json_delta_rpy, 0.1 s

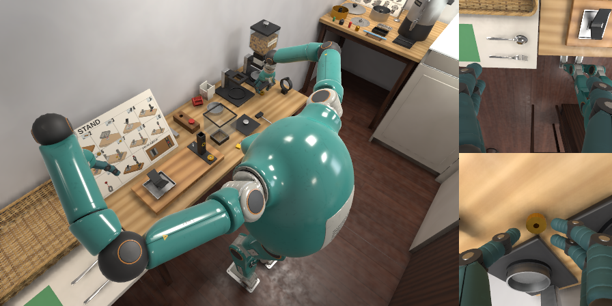R 495 -537 41, 16 -9 -98, 51 86 1, 38, tips 0 -28 145, 12 27 146, -12 27 146. L 333 494 380, 0 -1 -100, 0 -100 1, 126, tips 0 75 145, 12 -74 147, -12 -74 147. Base. Camera -196 552 1059, 40 -48 -79, -73 -68 4

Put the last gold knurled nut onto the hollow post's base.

{"right": {"position": {"x": 0.0, "y": 0.1, "z": -7.1}}}
